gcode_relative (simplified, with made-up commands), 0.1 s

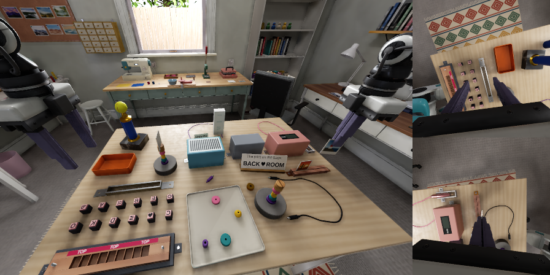R 550 -385 181, 1 -1 -100, -100 1 -1, 1. L 384 373 212, 0 0 -100, 99 14 0, 70. Base. Head 6 38. Camera 156 9 474, 78 8 -62, 11 -99 0

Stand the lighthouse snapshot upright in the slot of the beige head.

T1 G91 G1 X-7.5 Y9.7 Z4.2 A-0.1 B0.4 C-4.0 S0.1
